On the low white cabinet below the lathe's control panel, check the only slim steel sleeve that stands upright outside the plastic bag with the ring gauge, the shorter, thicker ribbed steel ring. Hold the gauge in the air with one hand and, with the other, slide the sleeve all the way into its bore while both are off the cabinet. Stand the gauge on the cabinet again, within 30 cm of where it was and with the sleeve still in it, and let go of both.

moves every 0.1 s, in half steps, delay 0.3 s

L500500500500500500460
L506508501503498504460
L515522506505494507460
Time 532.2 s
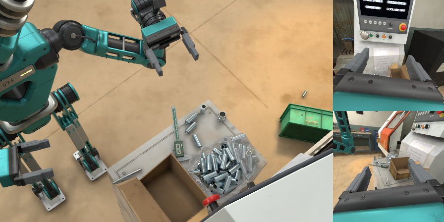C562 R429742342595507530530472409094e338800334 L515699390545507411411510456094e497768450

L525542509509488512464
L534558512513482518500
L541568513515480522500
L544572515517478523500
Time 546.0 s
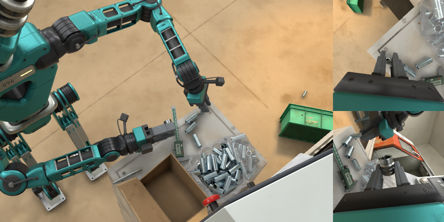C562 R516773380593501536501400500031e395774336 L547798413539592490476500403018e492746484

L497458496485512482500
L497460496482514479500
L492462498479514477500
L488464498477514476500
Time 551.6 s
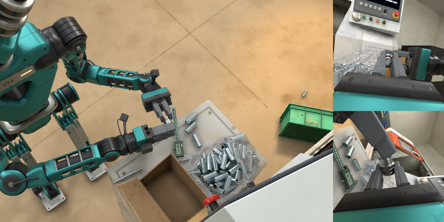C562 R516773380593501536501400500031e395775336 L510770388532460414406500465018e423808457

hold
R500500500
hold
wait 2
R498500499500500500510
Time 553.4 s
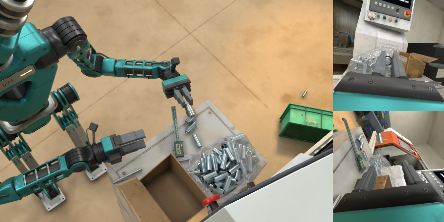C562 R490773370593501536501400501066e371786325 L529779408534464413407500464018e438806464

L521556528
L512548516
R498500499 L503536506
L502526501
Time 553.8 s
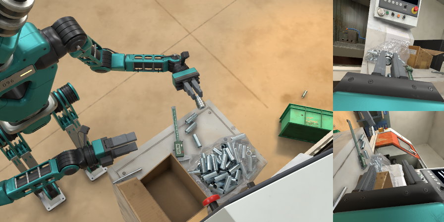C562 R485773368593501536501400501066e366787323 L539791422536467413407500462018e446804467

R500500500 L500516500
L500506500
hold
hold
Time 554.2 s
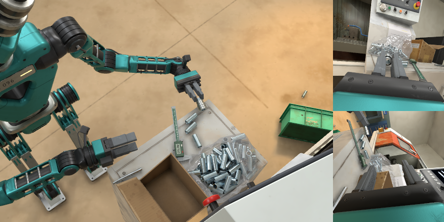C562 R485773368593501536500400501066e366787323 L540799424536467413407500462018e449803466

hold
L502496497508498502500
L504494493518498508500
L503492490525500512500
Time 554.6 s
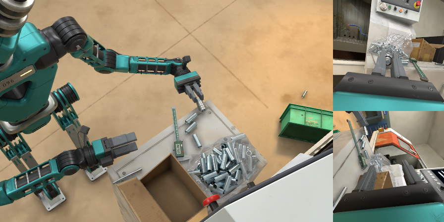C562 R485773368593501536500400501066e366787323 L540800424536467413407500462018e449803466

L503492490528500511500
L503492490530500512500
L503492490532500513500
L506490490532500513500
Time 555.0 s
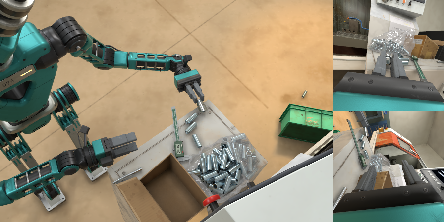C562 R485773368593501536500400501066e366787323 L541799423538480409408500462018e447802471

L507492488532500513500
L505494487533500511500
L505494487532500513500
L505496487530500512500
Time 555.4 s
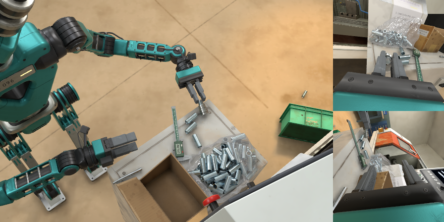C562 R485773368593501536500400501066e366787323 L542797420538506408408500462018e448795482

L505498487530500512500
L505498487532500513500
L505498487532500513500
L505500487532500513500
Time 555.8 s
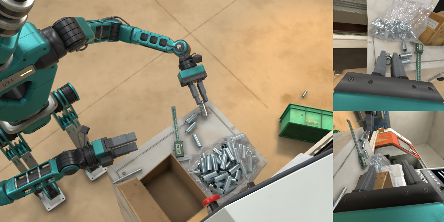C562 R485773368593501536500400501066e366787323 L543796417536532413408500462018e455784493

L505502487532502513500
L506502485532502513500
L506502485532500513500
L505502487532500513500
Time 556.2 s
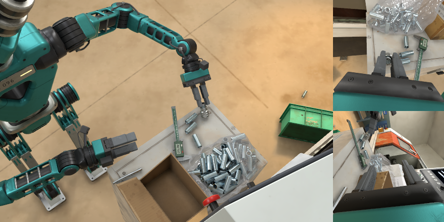C562 R485773368593501536500400501066e366787323 L544796414532556423408500462018e466770498

L505504487532500513500
L506504485531500510500
L505506487531502510500
L503504490526502510500
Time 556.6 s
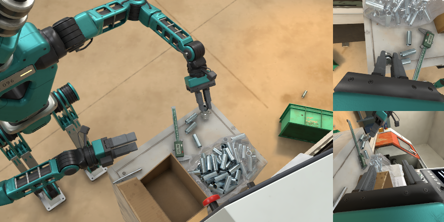C562 R485773368593501536500400501066e366787323 L546797411524576439407500463018e479755495

L503504495518500508500
hold
hold
L500502500500500500500
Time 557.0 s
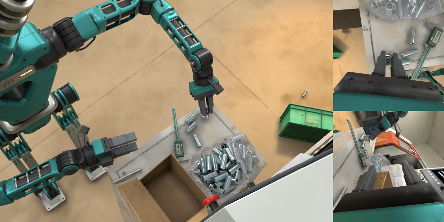C562 R485773368593501536500400501066e366787323 L547798408517589458407500463018e491738487

hold
hold
L500502500500500500526
hold
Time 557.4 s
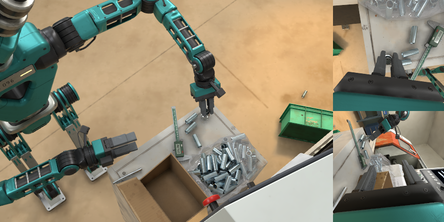C562 R485773368593501536500400501066e366787323 L547798408515591462407500463018e493734485

hold
hold
hold
hold
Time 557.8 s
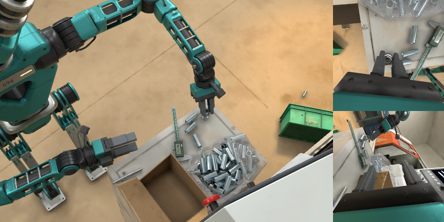C562 R485773368593501536500400501066e366787323 L547798408515591462407500463025e493734484

L500498500500500500516
L500486500
L499470502
L497452510
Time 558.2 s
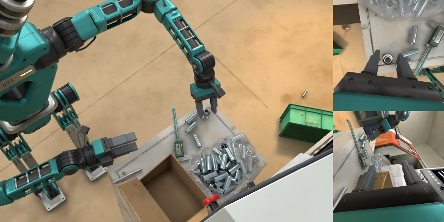C562 R485773368593501536500400501066e366787323 L547798408515591462407500463044e493734484

L493440521
L486442533
L483450543
L486466538
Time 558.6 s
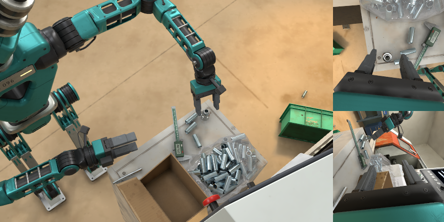C562 R485773368593501536500400501066e366787323 L547792409515591462407500463060e491737486

L491478525
L496490511
hold
hold
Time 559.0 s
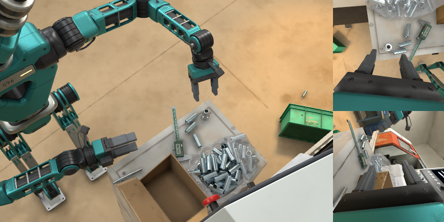C562 R485773368593501536500400501066e366787323 L543780417515591462407500463060e486749491

hold
hold
hold
hold
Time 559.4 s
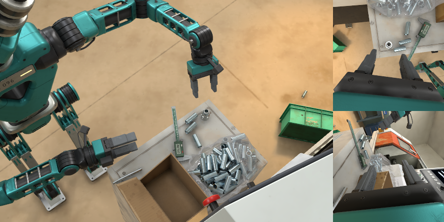C562 R485773368593501536500400501066e366787323 L543780418515591462407500463060e486749491

hold
hold
hold
hold
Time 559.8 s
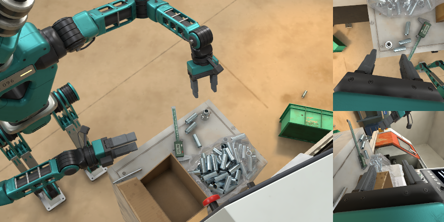C562 R485773368593501536500400501066e366787323 L543780418515591462407500463060e486749491

hold
hold
hold
hold
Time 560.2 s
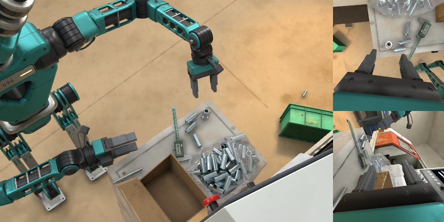C562 R485773368593501536500400501066e366787323 L543780418515591462407500463060e486749491

done
